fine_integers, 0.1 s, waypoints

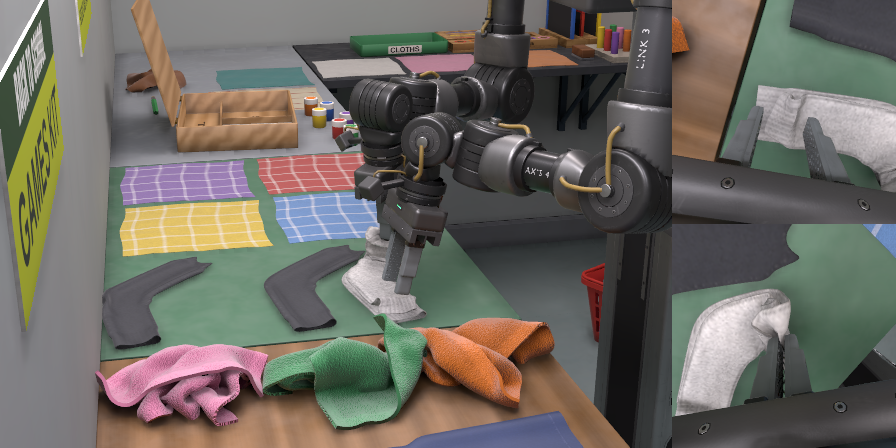R 321 -85 866, -9 -10 -99, -69 -71 13, 4. L 353 84 854, 25 2 -97, 10 -99 1, 40. Base. Camera 705 1404 1437, -18 -92 -34, -98 20 -1
32124,-8547,86638,27952,-11409,-664,407,35281,8403,85447,-31068,-1629,-3882,4046,0,0,0

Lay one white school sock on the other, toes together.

32343,-8324,86706,28016,-11428,-660,646,35314,8421,85381,-30973,-1715,-3804,4046,-3,0,-5
